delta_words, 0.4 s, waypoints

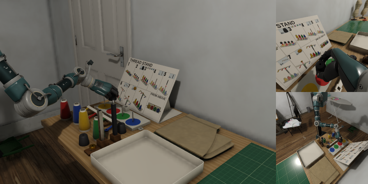R -154 480 1254, 32 74 59, 90 -3 -44, 34, tips 15 22 124, 24 70 125, 6 72 125, -10 43 56, -22 42 51. Base. Camera 1384, -1 35 94, 100 2 0

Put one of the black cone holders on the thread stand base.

R left 1 down 46 close 15t501521495i499491498m500489496r500500500l500500500
